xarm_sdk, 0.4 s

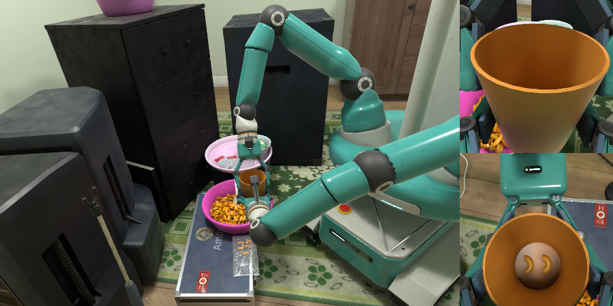R 478 -225 382, 33 55 -77, 86 -50 0, 78. L 473 -234 344, -49 -84 -24, -87 50 0, 70. Camera 898 370 955, -43 -73 -53, -83 55 -9
right.set_servo_cartesian([478.2, -224.9, 382.5, 179.8, -40.0, 59.9])
right.set_gripper_position(688)
left.set_servo_cartesian([473.0, -233.9, 343.7, -179.7, -75.9, -120.4])
left.set_gripper_position(624)

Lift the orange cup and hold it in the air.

right.set_servo_cartesian([477.6, -225.4, 383.2, 179.8, -40.0, 59.8])
right.set_gripper_position(848)
left.set_servo_cartesian([473.1, -234.0, 343.8, -179.4, -75.8, -120.6])
left.set_gripper_position(593)
